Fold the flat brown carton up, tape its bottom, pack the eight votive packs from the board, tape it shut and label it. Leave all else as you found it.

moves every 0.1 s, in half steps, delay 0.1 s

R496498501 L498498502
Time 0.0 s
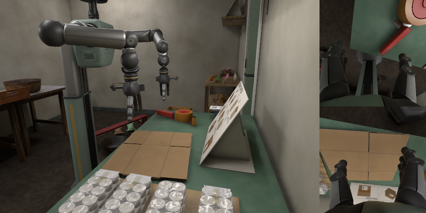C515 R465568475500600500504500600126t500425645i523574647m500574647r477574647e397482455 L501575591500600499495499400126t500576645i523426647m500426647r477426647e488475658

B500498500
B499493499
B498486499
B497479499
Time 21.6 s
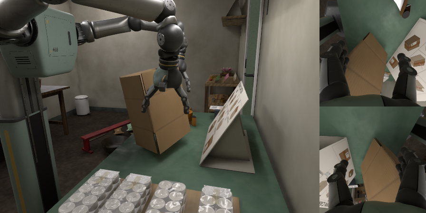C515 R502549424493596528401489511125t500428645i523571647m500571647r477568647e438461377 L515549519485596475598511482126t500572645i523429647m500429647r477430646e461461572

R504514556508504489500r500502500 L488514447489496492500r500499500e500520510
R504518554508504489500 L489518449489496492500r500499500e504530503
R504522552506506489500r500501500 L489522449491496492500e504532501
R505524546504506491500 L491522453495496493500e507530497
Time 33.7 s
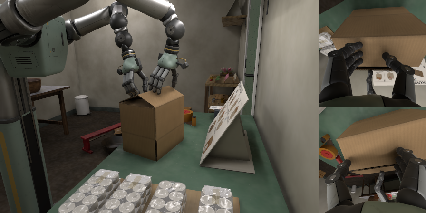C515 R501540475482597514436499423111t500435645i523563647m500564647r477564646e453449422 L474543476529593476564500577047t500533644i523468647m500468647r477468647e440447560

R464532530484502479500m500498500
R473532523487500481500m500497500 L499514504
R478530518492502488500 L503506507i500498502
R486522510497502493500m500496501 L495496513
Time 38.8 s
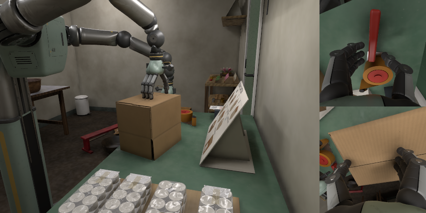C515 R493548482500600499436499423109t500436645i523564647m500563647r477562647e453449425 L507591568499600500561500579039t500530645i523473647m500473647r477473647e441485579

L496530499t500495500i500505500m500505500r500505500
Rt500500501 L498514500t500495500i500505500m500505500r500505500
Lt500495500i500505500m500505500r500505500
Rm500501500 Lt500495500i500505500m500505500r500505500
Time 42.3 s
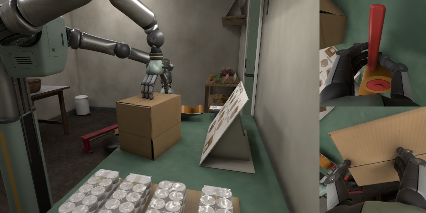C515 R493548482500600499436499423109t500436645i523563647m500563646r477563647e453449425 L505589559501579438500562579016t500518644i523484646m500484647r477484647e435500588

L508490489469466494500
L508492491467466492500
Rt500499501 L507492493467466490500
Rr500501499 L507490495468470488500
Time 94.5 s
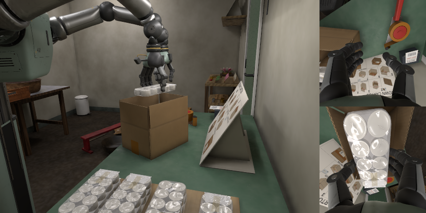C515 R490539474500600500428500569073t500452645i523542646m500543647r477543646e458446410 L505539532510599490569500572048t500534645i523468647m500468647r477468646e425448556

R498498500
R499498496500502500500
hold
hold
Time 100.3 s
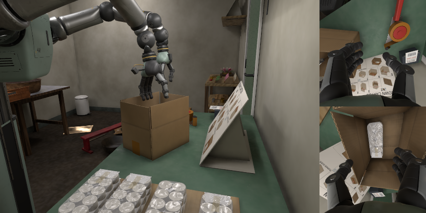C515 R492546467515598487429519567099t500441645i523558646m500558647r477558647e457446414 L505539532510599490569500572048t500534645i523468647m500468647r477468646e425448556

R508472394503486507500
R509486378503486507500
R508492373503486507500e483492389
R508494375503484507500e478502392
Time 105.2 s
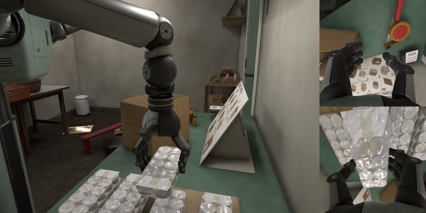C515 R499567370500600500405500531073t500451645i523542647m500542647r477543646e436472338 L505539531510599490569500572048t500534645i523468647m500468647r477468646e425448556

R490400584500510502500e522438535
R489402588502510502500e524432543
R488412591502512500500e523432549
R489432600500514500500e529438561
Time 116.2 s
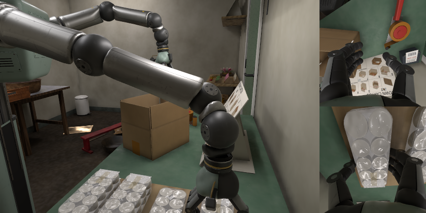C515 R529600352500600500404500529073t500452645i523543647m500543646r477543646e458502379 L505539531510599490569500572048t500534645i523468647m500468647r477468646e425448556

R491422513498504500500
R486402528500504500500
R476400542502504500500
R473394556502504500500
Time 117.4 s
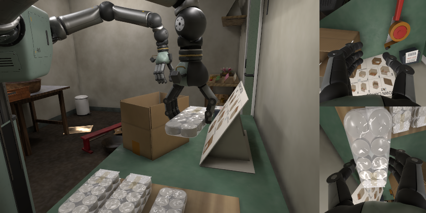C515 R517543388500600500410501543073t500452645i523543647m500543646r477542646e450456359 L505539531510599490569500572048t500534645i523468647m500468647r477468646e425448556

R460474612500512502500e512470545
R458486620502512502500e518478554
R458494624502514500500e521488559
R458498624500514500500e522494563
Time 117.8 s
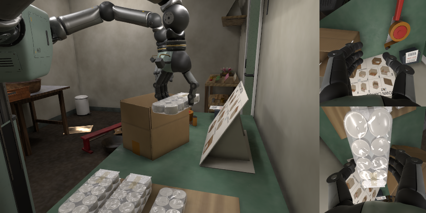C515 R509538413500600499414500552073t500452645i523543647m500543646r477542646e452448367 L505539531510599490569500572048t500534645i523468647m500468647r477468646e425448556

R456498624500514500500e520486575
R456498624502514500500e519486581
R456498624502514500500e519496583
R455498626502514500500e517504589
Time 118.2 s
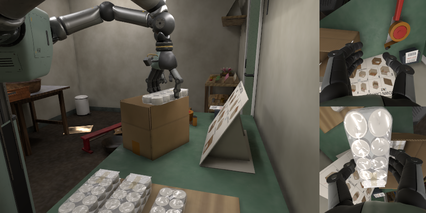C515 R500538440500600499421500561073t500452645i523543647m500543646r477542646e456445382 L505539532510599490569500572048t500534645i523468647m500468647r477468646e425448556

R458498624502514500500e510498596
R458498620500512500500e503494602
R460496612500512500500e500502598
R473498568e499506559
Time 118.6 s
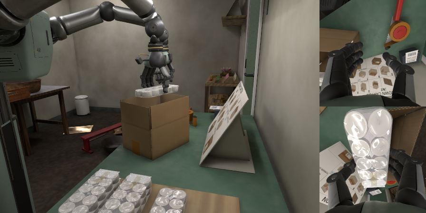C515 R491539467500600499427500568073t500452645i523543647m500543646r477542646e458444402 L505539532510599490569500572048t500534645i523468647m500468647r477468646e425448556

R490498520
hold
hold
hold
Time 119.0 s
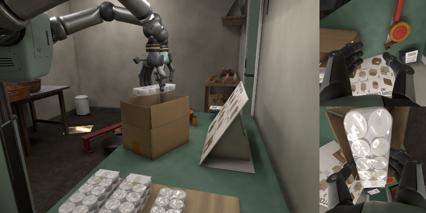C515 R490539473499600499429500570073t500452645i523543647m500543646r477542646e458445409 L505539532510599490569500572048t500534645i523468647m500468647r477468646e425448556

hold
hold
R500498498
hold
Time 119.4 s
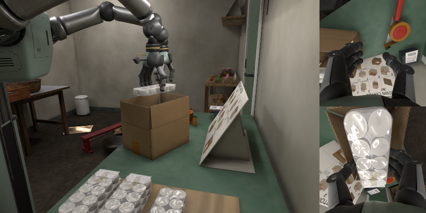C515 R490539473500600499429500570073t500452645i523543647m500543646r477542646e458445409 L505539532510599490569500572048t500534645i523468647m500468647r477468646e425448556

hold
hold
R503542494489500486500
R508586489477502473500
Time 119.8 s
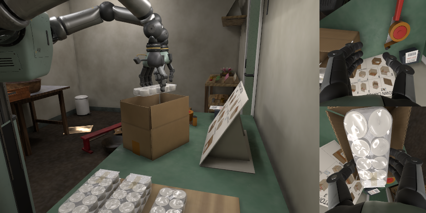C515 R491540473501600499429502570073t500452645i523543647m500543646r477542646e458445409 L505539532510599490569500572048t500534645i523468647m500468647r477468646e425448556

R508606489474502475500
R508604489480500478500e504556566
R507606487487500485500e504562552
R507604485492500490500e507572536
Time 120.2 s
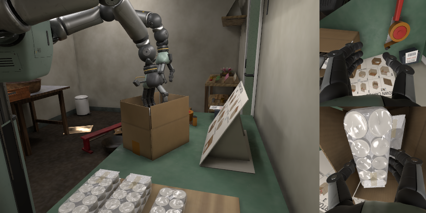C515 R493563470518597482431526568073t500452645i523543647m500543646r477542646e459454421 L505539532510599490569500572048t500534645i523468647m500468647r477468646e425448556

R507598485e506568523
R507588487e506568513
R506574489e505568505
R504558491e504560499
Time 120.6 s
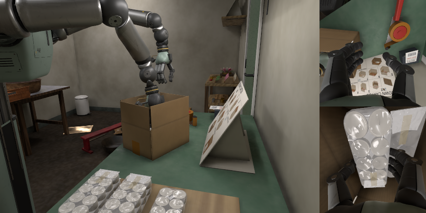C515 R495584468520596479432529567073t500452645i523543647m500543646r477542646e460469427 L505539532510599490569500572048t500534645i523468647m500468647r477468646e425448556

R501534494
hold
hold
hold
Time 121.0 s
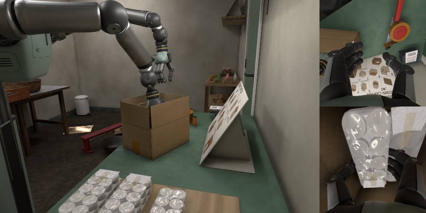C515 R495588468520596481431527567073t500450645i523541646m500540645r477540645e461475426 L504539532510599490569500572048t500534645i523468647m500468647r477468646e425448556

R494466497
R487412504
R486372511500502498500
R482362511504500503500
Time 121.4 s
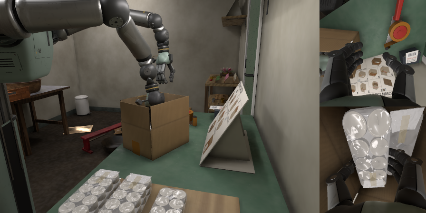C515 R495576469520596480432528567073t500450645i523541646m500541646r477541646e461470424 L505540532510599490569501572048t500534645i523468647m500468647r477468646e425448556

R480370508510500510500e492424470 L493494495
R481378504517500518500e485414460 L496498491
R477394493520500522500e487428442 L497500475502500500500
R465416479520500522500e492454425 L494500456502500502500
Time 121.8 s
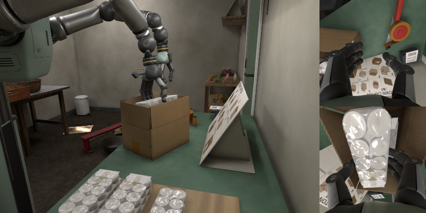C515 R491549471511599490430515569073t500450645i523541646m500541646r477541646e459451416 L504539531510599490569500572048t500534645i523468647m500468647r477468646e425448556

R446440455515500517500 L492500427504500503500
R431462434510500510500 L487500400505500505500
R419478421 L484500383507500505500
R415486414502500502500 L483502375507502505500
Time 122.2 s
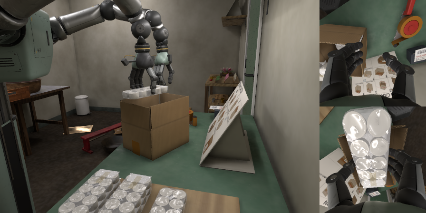C515 R478539460501600500429501570073t500450645i523541646m500541646r477541646e457443396 L503540513507600493569500572048t500534645i523468647m500468647r477468646e429448548

R411492412e477494408 L484502371505502505500
R415492414e472494413 L486502373505500505500
R411492414e459482415 L484502371505500505500
R418494419e456478424 L484502381505500505500
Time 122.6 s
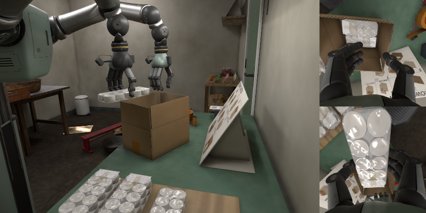C515 R460537441501600500429501570073t500450645i523541646m500541646r477541646e452442374 L499540485502600498570500572048t500534645i523468647m500468647r477468646e435449529

R448496451e474490456 L487500428504500503500
R480496488 L494498478
hold
hold
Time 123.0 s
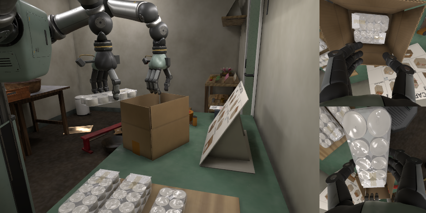C515 R450537432501600500429500570073t500450645i523541646m500541646r477541646e445439363 L497541471500600501570499572048t500534645i523468647m500468647r477468646e436451513

hold
hold
R495496493 L495496495
R494496497
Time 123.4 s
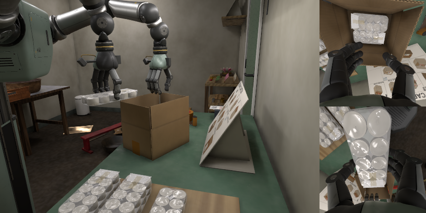C515 R451537432500600500429500570073t500450645i523541646m500541646r477541646e445439364 L498541472500600500570500572048t500534645i523468647m500468647r477468646e436451513

R496498501 L498498502
hold
hold
hold
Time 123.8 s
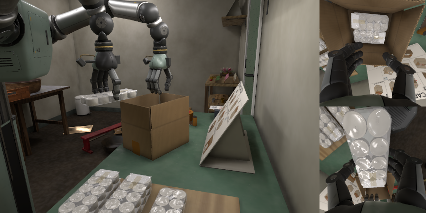C515 R451537432500600500429500570073t500450645i523541646m500541646r477541646e445439363 L498541471500600500570500572048t500534645i523468647m500468647r477468646e436451512

L505544505496502497500
L515592507493502495500
L515614507493500495500
L513612505495500495500
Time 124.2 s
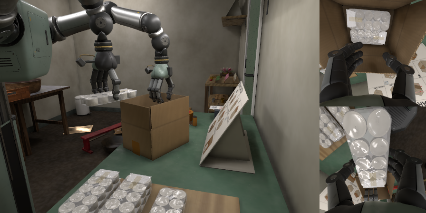C515 R450537432500600500429500570073t500450645i523541646m500541646r477541646e445439363 L500554472502600497570500571048t500534645i523468647m500468647r477468646e438457514

L508610500497500495500
L503606494
L499598494
L500586498
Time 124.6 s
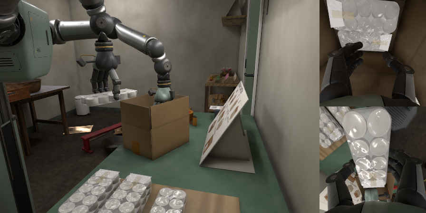C515 R451537432500600500429500570073t500450645i523541646m500541646r477541646e445439363 L503578471504600495570501571048t500534645i523468647m500468647r477468646e440474513

L500564500e492564476
L498546502e494554480
L495532503e494536487
L493520505e495520495
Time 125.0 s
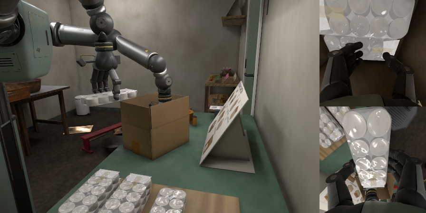C515 R451537432500600500429500570073t500450645i523541646m500541646r477541646e445439363 L503592471504600495570501572048t500534645i523468647m500468647r477468646e440487508

L488506508e500508508
L485500513
L482500517
L481498517
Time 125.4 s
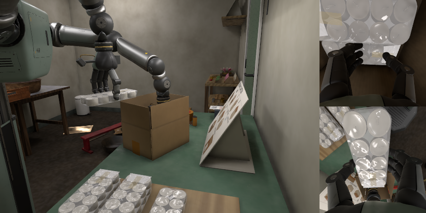C515 R451537432500600500429500570073t500450645i523541646m500541646r477541646e445439363 L501594473505600495570500571048t500534645i523468647m500468647r477468646e440489510

L486496510
hold
hold
L498498502
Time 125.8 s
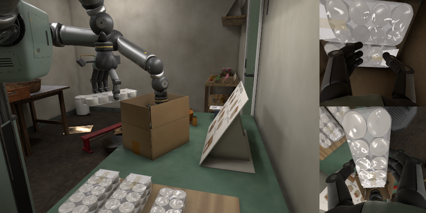C515 R451537432500600500429500570073t500450645i523541646m500541646r477541646e445439363 L500594474505600495570500571048t500534645i523468647m500468647r477468646e440488515

L498490502
L500444500
L502394498
L500372500
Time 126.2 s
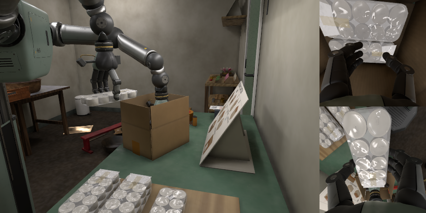C515 R451537432500600500429500570073t500450645i523541646m500541646r477541646e445439363 L500586474505600495570500571048t500534645i523468647m500468647r477468646e440484516

L497372504
R498496502 L498374512
R501496504 L502378519e487422514
R508498514 L509388536498500500500e486430518
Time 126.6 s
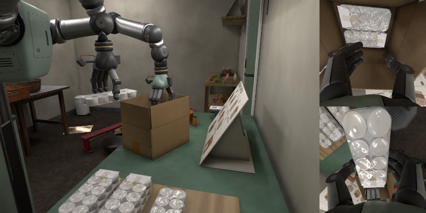C515 R451537432500600500429500570073t500450645i523541646m500541646r477541646e445439363 L501558475505600495570500571048t500534645i523468647m500468647r477468646e440467521

R518498524 L515406550
R536498544 L524432566498500498500
R557500562 L531454573496500497500
R572502579e531498583 L537468583496500497500
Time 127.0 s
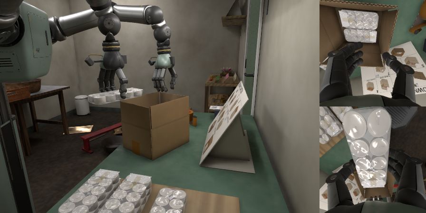C515 R457537439500600500429500570073t500450645i523541646m500541646r477541646e448439369 L505540487507600494570500571048t500534645i523468647m500468647r477468646e437455527

R583502589e530500597 L539478585
R584502592e527508601 L537484581498500498500
R585500590e522514606 L538484579498500498500
R585500590e515516611 L537486581498500498500
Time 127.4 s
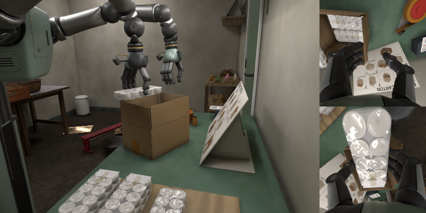C515 R476539458499600499429500570073t500450645i523541646m500541646r477541646e455440389 L515536505508599491570500571048t500534645i523468647m500468647r477468646e436453530

R581500585e509520612 L536486576499500496500
R549500552e502514572 L519490549
R511498516 L501494515
R496494497
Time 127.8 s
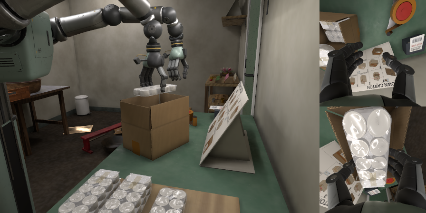C515 R490539473499600499429500570073t500450645i523541646m500541646r477541646e457443409 L522534518509599490570500571048t500534645i523468647m500468647r477468646e437457527

hold
hold
L496502501
R500500502
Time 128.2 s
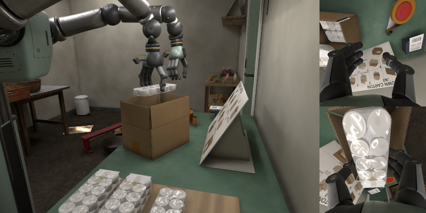C515 R490539472500600500429500570073t500450645i523541646m500541646r477541646e456442409 L522533517510599491570500571048t500534645i523468647m500468647r477468646e437457527

R499500504
R500498502
hold
hold
